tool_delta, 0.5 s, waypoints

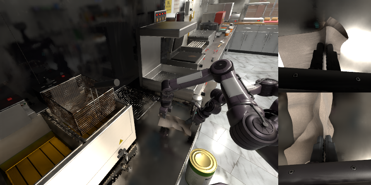R 279 691 641, -50 82 28, 49 0 87, 3. L 140 702 720, 0 99 11, 50 -10 86, 6. Camera 720, -4 55 83, 100 7 0

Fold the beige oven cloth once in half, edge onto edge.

R500500500500500500502 L502502487507499500495
